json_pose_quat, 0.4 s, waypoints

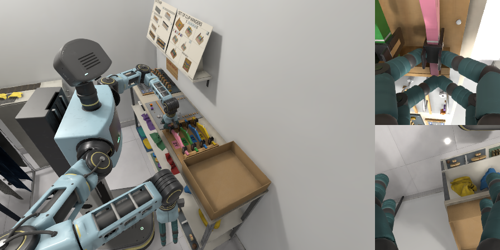R 286 -376 215, 0 0 -100, 0 100 0, 112, tips 19 -66 131, 19 66 131, -19 66 131, -19 -66 131. L 380 246 70, 0 28 -96, -97 -24 -8, 13, tips 18 8 126, 19 -20 131, -19 -3 126, -19 5 127. Base. Camera 260 -618 874, 20 71 -67, 98 -20 7
{"right": {"position": [0.286, -0.376, 0.215], "rotation": [0.001, -0.001, 1.000, 0.001], "gripper": 0.112, "thumb": [0.019, -0.066, 0.131], "index": [0.019, 0.066, 0.131], "middle": [-0.019, 0.066, 0.131], "ring": [-0.019, -0.066, 0.131]}, "left": {"position": [0.380, 0.246, 0.070], "rotation": [0.114, -0.784, 0.604, 0.085], "gripper": 0.013, "thumb": [0.018, 0.008, 0.126], "index": [0.019, -0.020, 0.131], "middle": [-0.019, -0.003, 0.126], "ring": [-0.019, 0.005, 0.127]}, "base": [0.000, 0.000, 0.000]}

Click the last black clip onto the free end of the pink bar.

{"right": {"position": [0.289, -0.375, 0.215], "rotation": [0.000, -0.001, 1.000, 0.001]}, "left": {"position": [0.382, 0.247, 0.070], "rotation": [0.112, -0.784, 0.603, 0.095], "gripper": 0.017, "thumb": [0.018, 0.012, 0.126], "index": [0.019, -0.024, 0.131], "middle": [-0.019, -0.007, 0.126], "ring": [-0.019, 0.009, 0.127]}}
